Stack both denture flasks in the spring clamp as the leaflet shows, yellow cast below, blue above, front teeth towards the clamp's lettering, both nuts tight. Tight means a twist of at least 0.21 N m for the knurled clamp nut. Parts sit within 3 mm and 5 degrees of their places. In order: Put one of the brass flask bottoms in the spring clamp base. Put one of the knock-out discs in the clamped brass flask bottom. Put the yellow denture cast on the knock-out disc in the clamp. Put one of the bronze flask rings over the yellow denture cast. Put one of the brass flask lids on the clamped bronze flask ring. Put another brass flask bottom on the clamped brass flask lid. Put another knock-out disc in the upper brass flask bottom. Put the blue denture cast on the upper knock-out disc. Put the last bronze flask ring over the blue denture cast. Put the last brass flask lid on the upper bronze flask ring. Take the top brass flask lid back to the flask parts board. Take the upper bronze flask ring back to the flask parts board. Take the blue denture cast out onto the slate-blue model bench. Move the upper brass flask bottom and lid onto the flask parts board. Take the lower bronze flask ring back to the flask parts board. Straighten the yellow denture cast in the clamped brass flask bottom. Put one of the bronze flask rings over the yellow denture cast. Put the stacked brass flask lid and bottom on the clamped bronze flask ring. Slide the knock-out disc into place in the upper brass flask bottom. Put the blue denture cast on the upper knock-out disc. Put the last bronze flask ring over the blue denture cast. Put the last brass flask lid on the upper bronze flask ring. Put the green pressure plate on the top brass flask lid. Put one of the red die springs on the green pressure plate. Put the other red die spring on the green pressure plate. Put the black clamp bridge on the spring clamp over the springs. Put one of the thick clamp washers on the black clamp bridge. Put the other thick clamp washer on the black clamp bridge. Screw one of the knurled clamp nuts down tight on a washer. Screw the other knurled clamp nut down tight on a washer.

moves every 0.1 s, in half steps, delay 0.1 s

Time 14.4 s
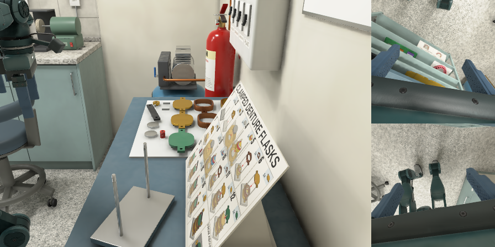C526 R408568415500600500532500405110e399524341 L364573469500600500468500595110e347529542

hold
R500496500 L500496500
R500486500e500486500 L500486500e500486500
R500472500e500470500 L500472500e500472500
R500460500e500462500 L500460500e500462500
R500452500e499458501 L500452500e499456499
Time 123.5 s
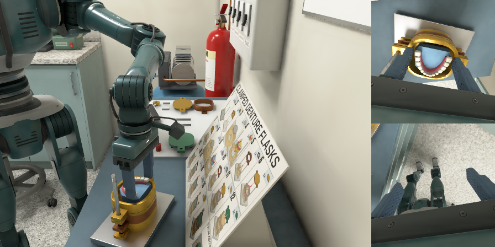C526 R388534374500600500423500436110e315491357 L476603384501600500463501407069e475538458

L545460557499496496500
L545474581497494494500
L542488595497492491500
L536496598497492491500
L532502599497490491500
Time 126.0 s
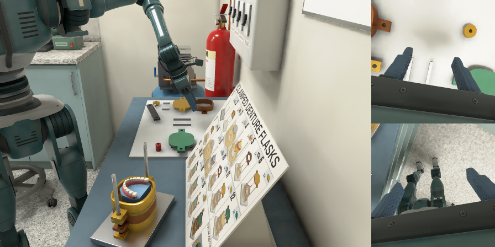C526 R388534374500600500423500436110e315491357 L511609514542591500499500400069e460508563

L517518601
L517518601
L518516598
L518512593499500499500
L515510581
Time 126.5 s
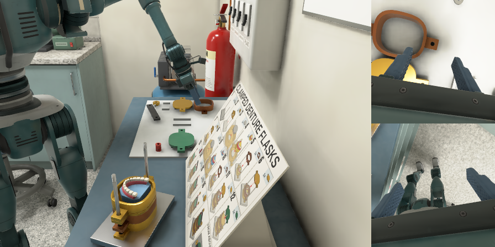C526 R388534374500600500423500436110e315491357 L515613542542591500499500400069e455502565

L511506558
L507504534
L505500514
L501500504
hold
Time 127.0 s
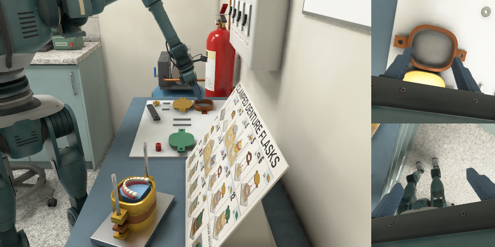C526 R388534374500600500423500436110e315491357 L517615557542591499499500400069e458499563

hold
L503504500501500499486
L506510503
L510520502500502500500
L513526499
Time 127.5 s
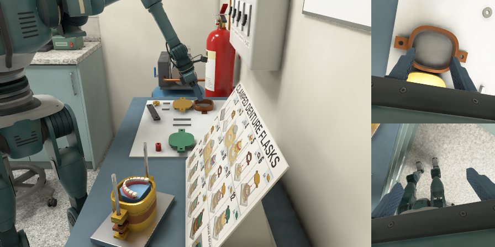C526 R388534374500600500423500436110e315491357 L518616557543590500499500400056e457501563

L513528499
L511524500
L510520499
L507514499
L504508499
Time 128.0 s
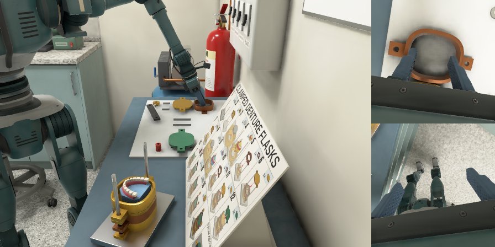C526 R388534374500600500423500436110e315491357 L521623557542591499498500400055e462507562

L501502501
hold
hold
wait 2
L500502500500500500527
hold
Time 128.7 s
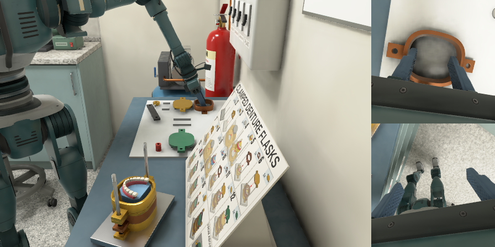C526 R388534374500600500423500436110e315491357 L522624557542591499498500400056e462508561

hold
hold
hold
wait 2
L500500503
L500488503
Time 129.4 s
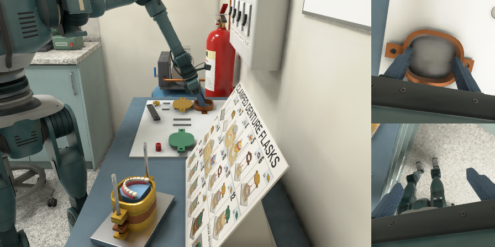C526 R388535374500600500423500436110e315491357 L522624557543590499497500400069e462508561

L499472499
L494452476500500500500
L485442451500502500500e479452503
L479444430500504500500e476462506
L474452413500504500500e475480512
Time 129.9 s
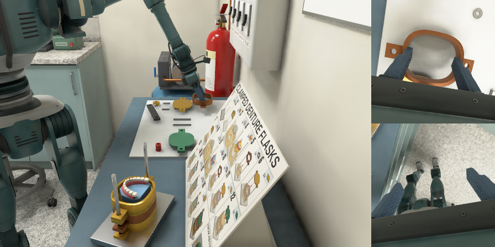C526 R388535374500600500423500436110e315491357 L519614550542591499497501400069e460501562

L471456404500504500500
L471460404500506500500
L470464403499506501500
L470464403499506501500
L470466403499506501500
